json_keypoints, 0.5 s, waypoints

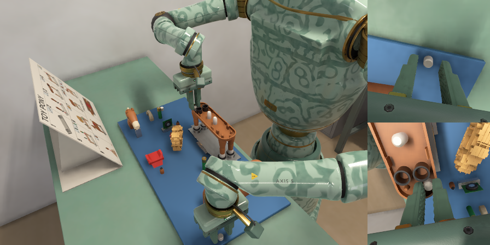R 407 -88 134, 0 0 -100, 100 -1 0, 12. L 555 279 40, -1 0 -100, 100 -1 -1, 30. Base. Camera 740 539 657, -32 -70 -64, -87 48 -8
{"right": {"points": [407.5, -87.8, 254.1, 391.0, -87.4, 134.2, 423.0, -87.7, 134.0]}, "left": {"points": [555.5, 278.8, 160.1, 579.5, 278.3, 39.9, 529.8, 278.9, 40.3]}, "base": [0.0, 0.0, 0.000]}

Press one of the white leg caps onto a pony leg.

{"right": {"points": [407.7, -87.6, 253.5, 384.0, -87.3, 133.6, 430.0, -87.6, 133.3]}, "left": {"points": [554.8, 278.8, 151.7, 564.9, 278.1, 31.7, 544.9, 278.3, 31.7]}, "base": [0.1, -0.1, -0.001]}
